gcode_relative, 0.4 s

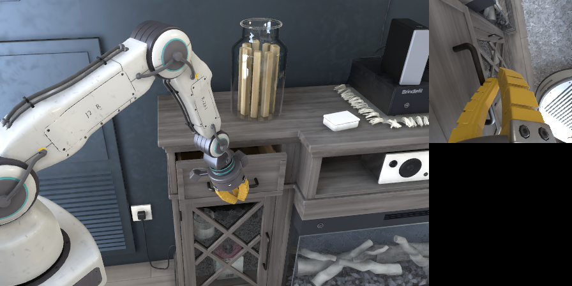R 578 -98 45, 38 -7 -92, -67 -71 -22, 0. Camera -72 -515 694, 68 52 -52, 61 -80 -1

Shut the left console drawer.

G91 G1 X30.7 Y31.3 Z0.0 A1.7 B-0.1 C0.2 S0.0
